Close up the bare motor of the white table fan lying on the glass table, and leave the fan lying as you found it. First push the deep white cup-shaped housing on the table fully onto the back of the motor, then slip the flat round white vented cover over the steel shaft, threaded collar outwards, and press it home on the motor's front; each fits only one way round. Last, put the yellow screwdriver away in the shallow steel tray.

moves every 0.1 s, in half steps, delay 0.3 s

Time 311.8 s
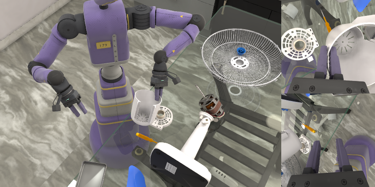C552 R433764432547579460413548491028e378752488 L514770456496581441421461453004e554715521

R500506497469488516500 L521512535519474492500
R498504496469488516500 L521512535519476492500
R499504494469486516500 L520512533518476494500
R501504496470486515500 L520512533518474494500
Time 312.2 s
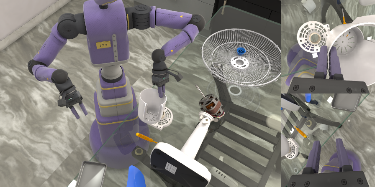C552 R434765431543573447410532471028e376753492 L519772464511588454430474433004e554714521

R500504497470488515500 L520512533518476494500
R500504497472488513500 L516510531516480492500
R501502498480490510500 L511506521512484494500
R500500500488494506500 L506504512507490498500
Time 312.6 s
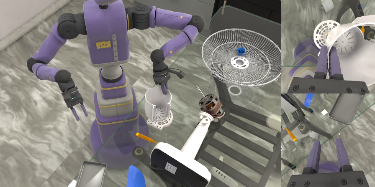C552 R434766429540564435411512457028e375753495 L523775471523593470444488418004e554715519

R499500502495498503500
hold
hold
L500502503
